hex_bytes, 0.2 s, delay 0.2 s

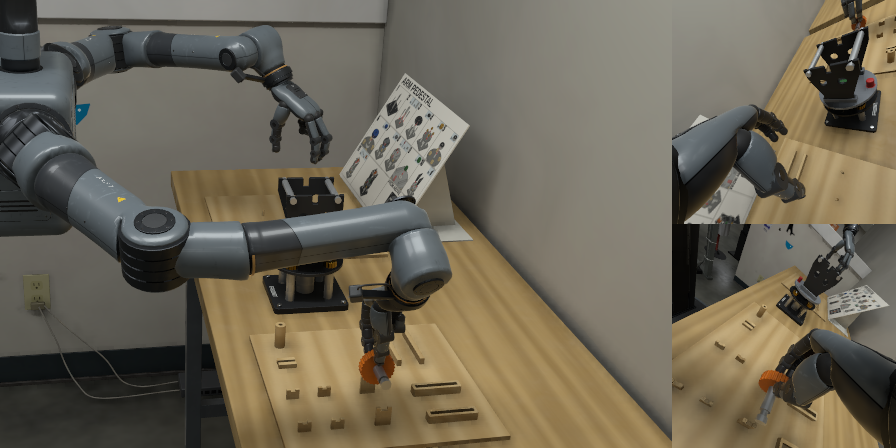R 111 759 1316, 0 100 0, -23 0 97, 10, tips 16 34 123, 25 60 125, 6 60 124, -13 41 59. L -38 649 1909, -1 100 0, -90 -1 44, 75, tips 17 -1 123, 28 -92 125, 6 -92 124, -13 -40 67. Base. Camera 1723, 2 39 92, 100 -6 0

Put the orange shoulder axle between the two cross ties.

8229F76D7800800800FFF8008008008008008008008008007FE8197F680080080080080080035E800800800800800800800800800800800800800800800
